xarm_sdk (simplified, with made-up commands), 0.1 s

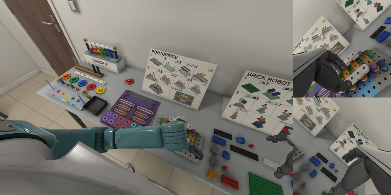R 383 -294 253, 0 0 -100, 100 0 0, 96, tips 15 -12 123, 21 106 124, 4 106 125. L 372 4 154, 3 0 -100, -100 2 -3, 31, tips 15 -24 124, 24 -70 125, 7 -69 125. Base. Camera 110 33 670, 58 28 -77, 43 -90 0
right.set_servo_cartesian([383.0, -294.3, 253.0, -180.0, -0.1, 90.1])
right.set_gripper_position(850)
right.move_thumb(15.0, -12.0, 123.1)
right.move_index(21.2, 105.6, 124.3)
right.move_middle(4.0, 106.3, 125.3)
left.set_servo_cartesian([372.3, 3.7, 153.7, -178.4, -0.1, -91.3])
left.set_gripper_position(271)
left.move_thumb(14.7, -23.9, 124.4)
left.move_index(24.1, -69.7, 125.4)
left.move_middle(6.8, -69.3, 125.1)
base.move(0.0, 0.0, 0.0)

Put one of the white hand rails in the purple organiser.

right.set_servo_cartesian([382.7, -294.4, 253.2, -180.0, 0.0, 90.0])
left.set_servo_cartesian([372.9, 4.2, 153.4, -178.4, -0.1, -91.3])
left.set_gripper_position(276)
left.move_thumb(14.9, -23.6, 124.4)
left.move_index(24.3, -70.2, 125.6)
left.move_middle(6.9, -69.5, 125.2)
base.move(-0.2, 0.1, 0.0)
